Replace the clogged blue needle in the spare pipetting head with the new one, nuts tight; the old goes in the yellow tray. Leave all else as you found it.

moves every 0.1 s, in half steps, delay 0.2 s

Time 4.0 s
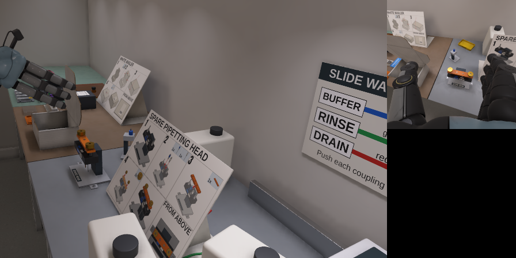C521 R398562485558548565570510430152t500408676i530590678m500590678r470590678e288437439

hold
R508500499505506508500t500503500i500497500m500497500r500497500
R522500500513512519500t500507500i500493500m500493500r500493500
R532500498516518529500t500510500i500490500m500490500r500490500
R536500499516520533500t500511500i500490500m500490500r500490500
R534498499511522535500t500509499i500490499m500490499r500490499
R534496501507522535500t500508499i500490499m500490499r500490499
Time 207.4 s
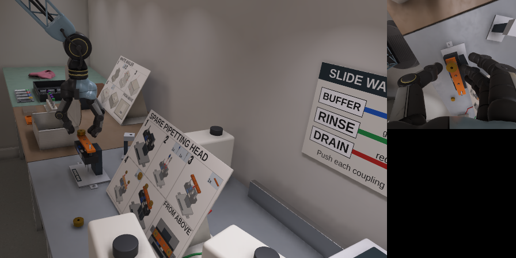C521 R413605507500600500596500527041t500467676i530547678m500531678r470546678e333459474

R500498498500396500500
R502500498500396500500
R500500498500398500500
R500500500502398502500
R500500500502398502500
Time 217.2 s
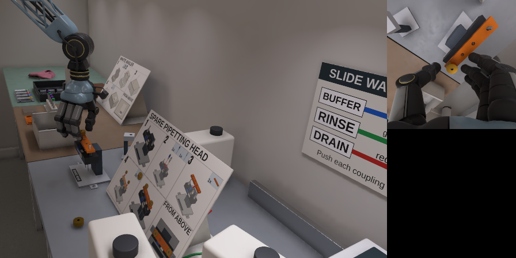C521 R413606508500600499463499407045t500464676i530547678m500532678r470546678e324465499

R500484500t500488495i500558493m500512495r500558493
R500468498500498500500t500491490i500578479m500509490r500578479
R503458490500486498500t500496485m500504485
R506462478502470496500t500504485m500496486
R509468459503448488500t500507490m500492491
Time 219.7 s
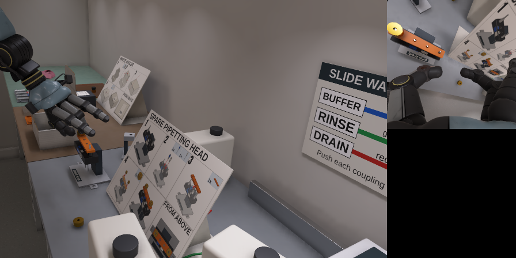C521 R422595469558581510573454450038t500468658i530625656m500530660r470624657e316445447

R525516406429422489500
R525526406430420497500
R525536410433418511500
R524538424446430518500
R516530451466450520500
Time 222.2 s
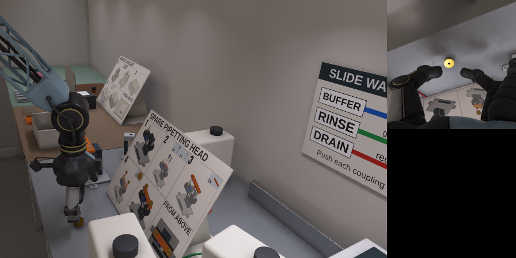C521 R434632430499600506484494599038t500468658i530625656m500529660r470624657e357480403

R500542498
R500534500
R500528500
R500516498
hold
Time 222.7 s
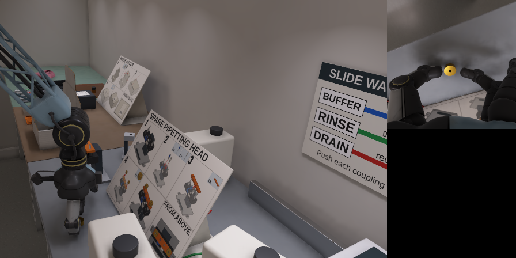C521 R434642430499600506484494599038t500468658i530625656m500529660r470624657e362486403

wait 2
Rt500501500m500498500
Rt500505500m500495500
Rt500508500m500491500
Rt500511500m500489500
Rt500499499m500499499
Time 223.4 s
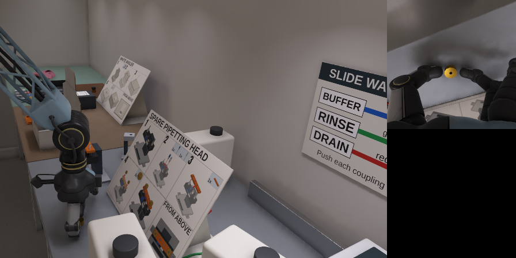C521 R434643430499600506484494599033t500470658i530625656m500527660r470624657e362486403

Rt500500499i500497503m500497498r500498502
Rt500501497i500493506m500494496r500493506
Rt500505498i500493506m500492497
Ri500492506r500492506
Rt500505499i500492506m500493498r500492506
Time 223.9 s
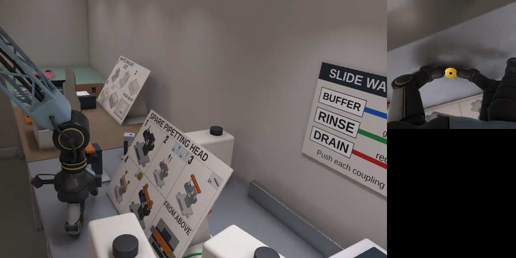C521 R434643430499600506484494599022t500474657i530620661m500520659r470619662e362486403

Rt500505498i500492506r500492506
Rt500505498i500492505m500492497r500492505
Rt500506498i500492505r500492505
Ri500492505r500492505
Ri500492505r500492505
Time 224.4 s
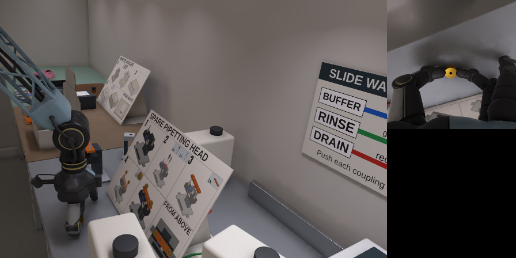C521 R434643430499600506484494599021t500475657i530609669m500520659r470609669e362486403

Ri500492505
R500500500r500496502
hold
R500494500t500506497i500497501m500489495
R500480498t500507497r500496502
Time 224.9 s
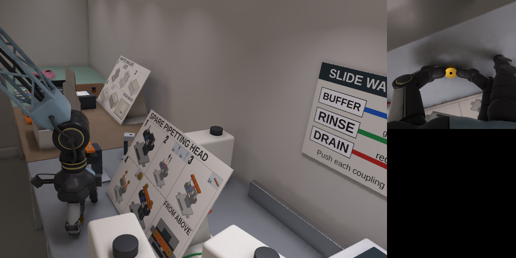C521 R434643430499600506484494599021t500476658i530602674m500520659r470602673e362486403

R500460500498490500500i500497501m500488495r500496502
R500440502500472498500i500496501
R500420506500452498500
R499402510500438498500i500497501r500498501
R498388522498426498500
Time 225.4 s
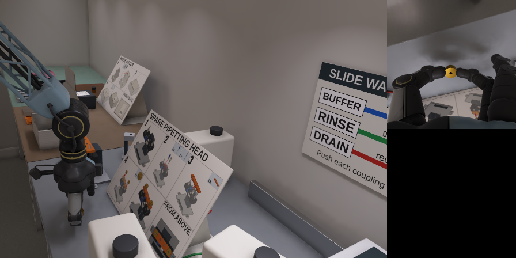C521 R433634430499600506472494596020t500476657i530596675m500519659r470598675e358483402

R498384532498422498500
R494392550498420500500
R491404570496420502500
R487426591496420502500
R486448609498420502500e510500521
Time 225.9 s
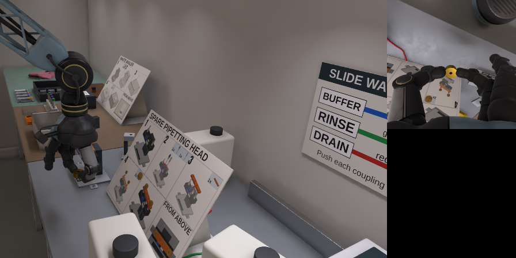C521 R432605440497600502416497554020t500476658i530594676m500519660r470597676e346471400

R485474617500420504500
R485494619500420504500
R485508621500422502500
R483520615500426502500
R487530591502436502500
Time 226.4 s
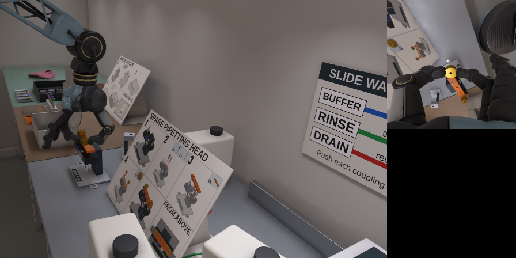C521 R429598468495600498401495486020t500476658i530594676m500519660r470597676e352474407

R489540563504448502500
R493534534502466502500
R497518514502484500500
hold
hold
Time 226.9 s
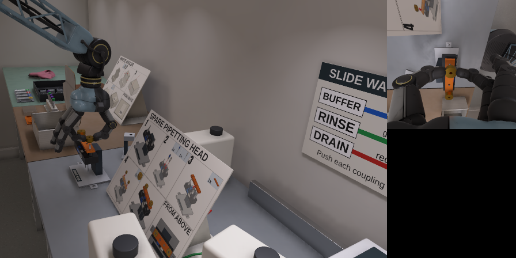C521 R427606483494600496414493449020t500476658i530594676m500519660r470597676e361481411

hold
hold
R500502498
R502504498
R502506498
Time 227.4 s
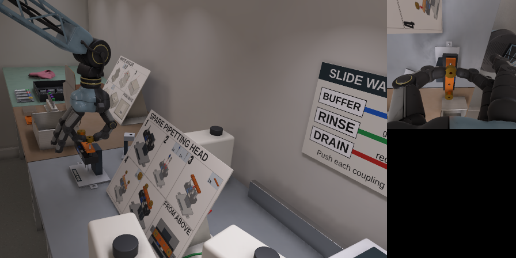C521 R427606483495600497414494449020t500476658i530594676m500519660r470597676e361482411

R502506500
R500504500
R500504500
hold
R500504500
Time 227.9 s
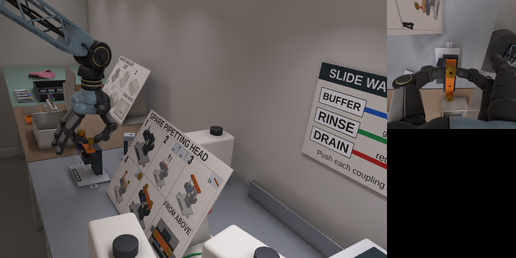C521 R427607483495600497414494449020t500476658i530594676m500519660r470597676e362482411

R500504500
R500506500
R500508500
R500512500
R500510500
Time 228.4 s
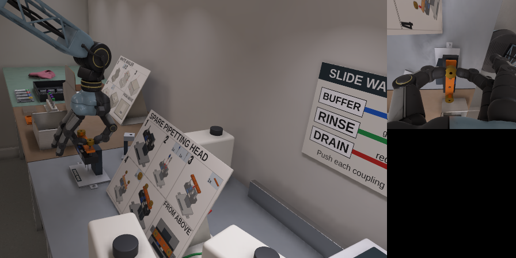C521 R427608483495600497414494449020t500476658i530594676m500519659r470597676e362483411

hold
hold
R500500500
hold
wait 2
Rt500507498m500487494r500499500
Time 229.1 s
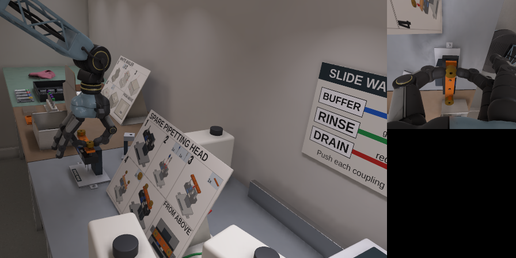C521 R427610483495600497414494449021t500476658i530594676m500520660r470595676e363483411

hold
Rt500506498m500489494r500499500
R502500498t500503499m500495498
Rt500500499m500499500r500501500
Rt500499500m500501500
Rt500499500
Rt500499500
Rt500498500i500502499m500502500r500502499
Rt500493500i500507497m500506499r500506497
Rt500493500i500518490m500507499r500516491
Rt500496500i500520488m500505500r500516490
Rt500499500i500519487m500502500r500514490
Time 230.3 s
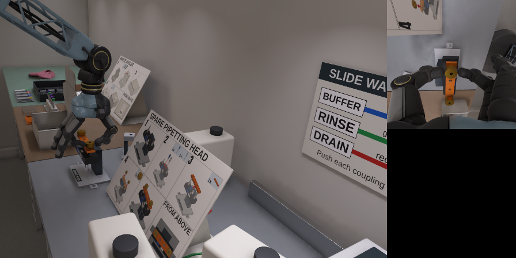C521 R427610483495600497414494449030t500472658i530598674m500525660r470600674e363484411

Rt500501500i500514490r500511492
Ri500508494m500499500r500511491
R500492500502500496500i500505496
R500484502505500492500i500503498
R500478500505500490500r500502498
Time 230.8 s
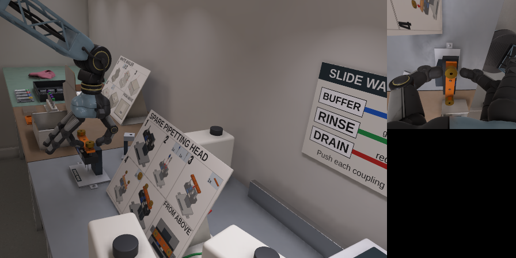C521 R427610483496600498414495449035t500470657i530622659m500528660r470622659e362483411

R502480502
R502486502
R502490502
hold
R500498500
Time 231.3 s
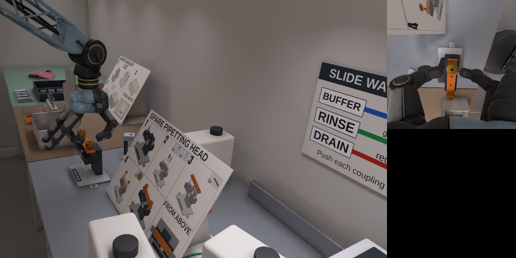C521 R428606483500600500414500449034t500470658i530625657m500527660r470624657e359480410

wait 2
Rt500499504i500498501m500495502r500498502
Rt500503506i500488509m500492503r500484512
Rt500503506i500482514m500493504r500482513
Rt500503504i500481513m500498504r500481513
Rt500501503i500481512m500502504r500480511
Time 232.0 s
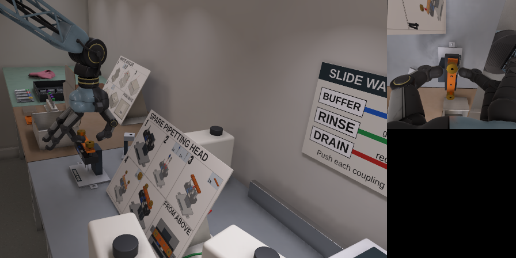C521 R428605483500600500414500449029t500470662i530618662m500522662r470617663e359480410

Ri500480511m500504504r500480510
Rt500499502i500480509m500504505r500479509
Rm500504505r500482506
Ri500491503m500505504r500486504
Rt500500501i500493502m500506504r500490502
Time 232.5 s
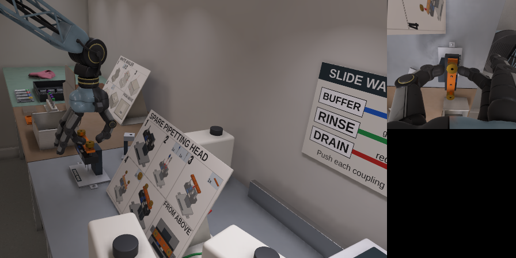C521 R428605483500600500414500449031t500471666i530588680m500525669r470587680e359480410

Rt500500501i500493501m500506504r500491501
Rt500497503i500494501m500506504r500492501
Rt500490506i500494500m500506503r500492500
Rt500509507i500502497m500492503r500498499
Ri500493500m500487500r500493499
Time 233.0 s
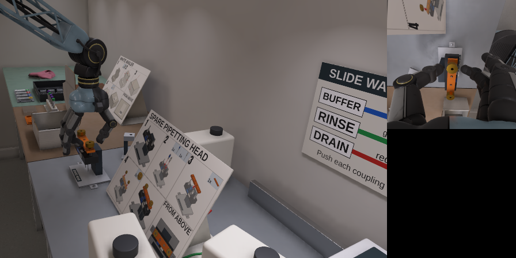C521 R428605483500600500414500449040t500470669i530578682m500533675r470571683e359480410

Rt500514502i500491501m500486499r500493499
Ri500488501m500484497r500491500
Ri500490500m500485497r500492499
Rt500504500i500492500m500484496r500492499
Rt500506499i500493499m500485495r500493498
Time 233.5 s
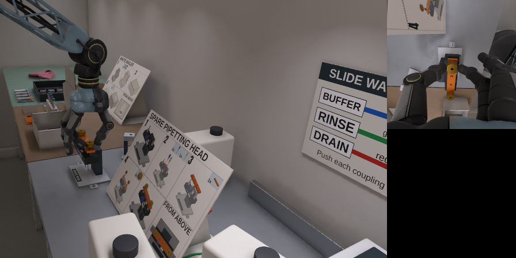C521 R427605483500600500414500449022t500477676i530566682m500523677r470560682e359480410

Rt500508498i500493499r500493498
Rt500510497i500494499r500494498
Rt500512496i500494498r500495498
Rt500513495i500494498
hold
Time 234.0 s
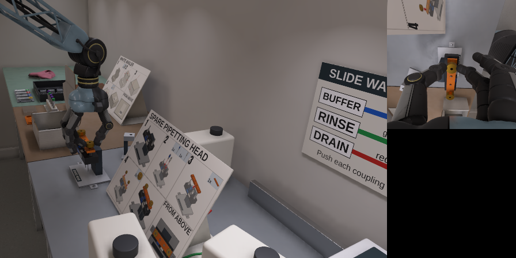C521 R427605483500600500414500449021t500477677i530556681m500521677r470550679e359480410

hold
R500500500500540500500
R500500500500580500500
R500500500500602500500
R500500500500602500500
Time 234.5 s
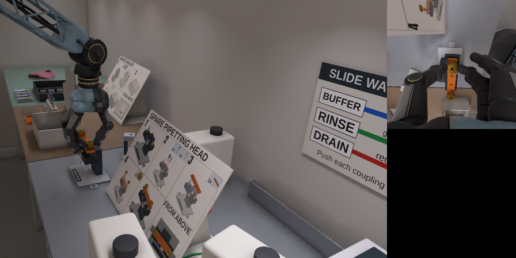C521 R428605483500600500410500457020t500479676i530550679m500522677r470547678e359479411

R500500500500604500500
R500500500498604500500
R502500500498604500500
R502500502500602500500e487480541
R502500502500602498500
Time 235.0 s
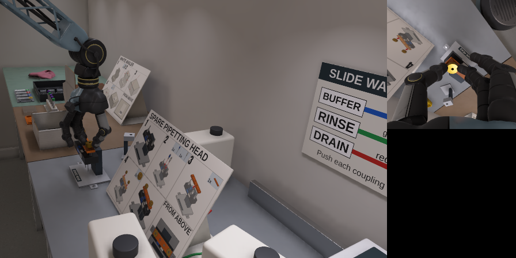C521 R427605483499600500414499551020t500479676i530550679m500523677r470547678e353470425

R502502502500604498500
R502502502498604500500
R504500500498604500500
R504502500498602500500t500499500i500497499
R504500500500602498500
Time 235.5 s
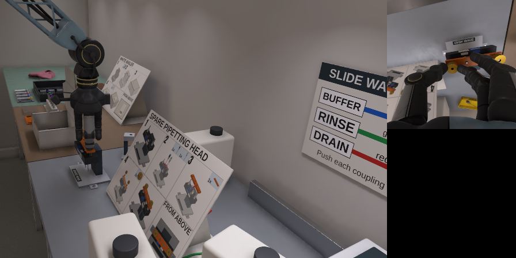C521 R427605483499600501487499599020t500479676i530550679m500523677r470547678e349465435

R504502500500604500500t500501500i500497499
R504502496498604500500t500504499e489494539
R502502496498604500500t500508498
R500502496498602500500t500511497
R500502496498604500500
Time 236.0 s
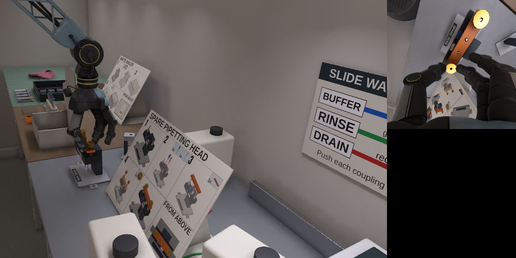C521 R427605484500600501569500572021t500476677i530547678m500520677r470547678e346463446

R500502496498604500500
R500502496498604500500t500504499
R500502496500602500500t500506498
R500502498500602500500t500508497
R500502498498604500500t500512496
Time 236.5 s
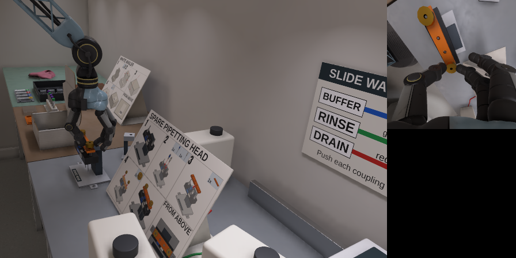C521 R427605484500600500599500490021t500476677i530547678m500520677r470547678e343461457

R500502498498604500500t500514495
R500502498498602500500t500517494
R500502498498602500500
R500502500498604500500e493504538
R500502498498604500500
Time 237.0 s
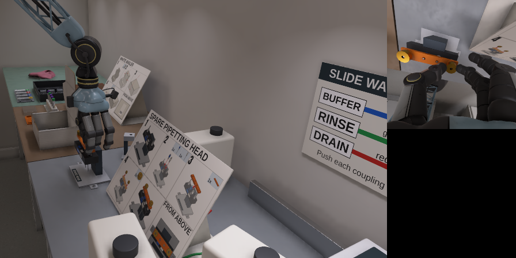C521 R427605484500600500554500416020t500477676i530547678m500521677r470547678e340462468

R500502498500602500500
R500502498500602500500t500501500
R500502498498604500500t500502499
R500502500498604500500t500503499
R502502502498602500500t500507498
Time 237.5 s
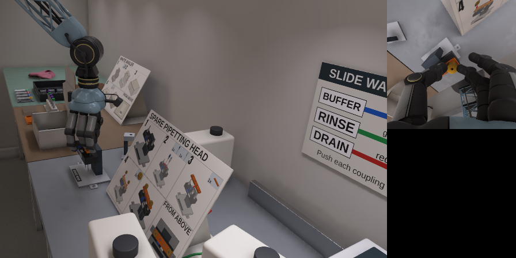C521 R428605483500600500468500405021t500477677i530547678m500521677r470547678e338463478

R502502502500602500500t500510497
R502502502500598500500t500512496
R502502502500578500500
R502502500498554500500
R502502500498540500500
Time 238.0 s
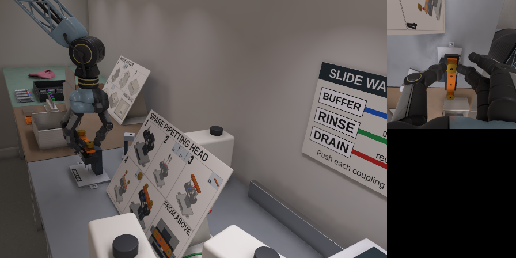C521 R427605483500600500407500464021t500478676i530547678m500522677r470547678e336466488

R502502502500536500500
R502502500500536500500
R502502500500536500500e493518540
R502502502500530500500e488528559
R502502502500516500500
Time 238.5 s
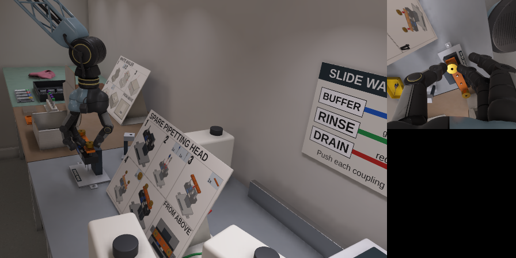C521 R428605483499600500400499496021t500478676i530547678m500522677r470547678e335468492

hold
hold
hold
Rt500484500m500511500
Rt500482498m500511499
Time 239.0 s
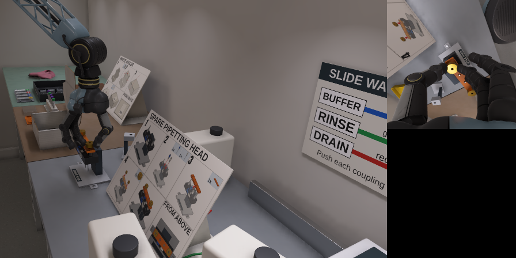C521 R428605483499600500401499511021t500479676i530547678m500523677r470547678e334472499

hold
Rt500490499m500507500
Rt500500501m500501501
Rt500504501m500498501
Rt500505501m500497501
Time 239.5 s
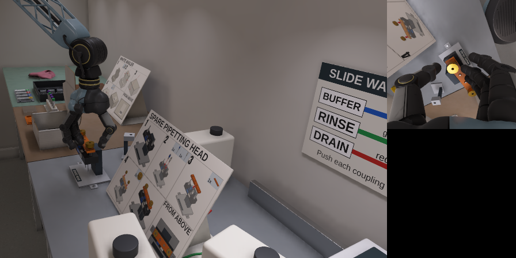C521 R428605483499600500401499510048t500462674i530547678m500534676r470547678e334472499

hold
hold
R500498500500460500500
R500498500500420500500
R500496500500398500500
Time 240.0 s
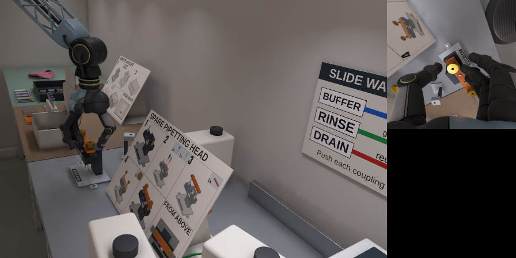C521 R428606483499600500400499509041t500467676i530547678m500531678r470547678e334471498

R500498500502398500500
R498496502502398500500
R498498500502396500500
R500498500500396500500
R498500500500398500500
